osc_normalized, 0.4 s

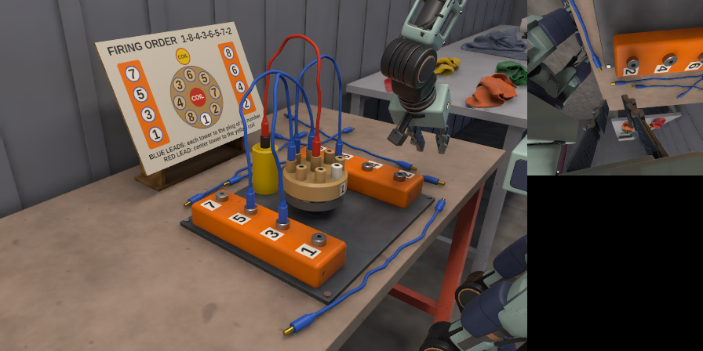R 259 118 952, 2 -69 -72, 98 14 -11, 32. Base. Camera -32 1007 1311, 58 -68 -45, -76 -65 0

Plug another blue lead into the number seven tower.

[-0.222, -0.003, -0.446, -0.206, -0.056, 0.030, 0.54, 0.000, 0.000, 0.000]
